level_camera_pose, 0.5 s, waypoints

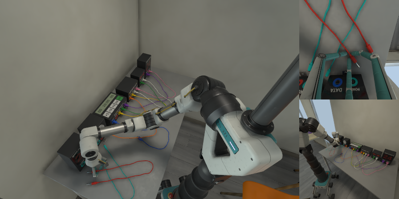R -274 1016 356, -5 100 0, -81 -5 -59, 18, tips 0 -15 200, 13 8 200, -13 7 200. Base. Camera 1029, 3 73 68, 100 -4 0
R431754339495600500419495441018t500500500i500500500m500500500 B500500500

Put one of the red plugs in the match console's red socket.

R431755339495600499419495441008t500510500i498499500m502499500 B500499500
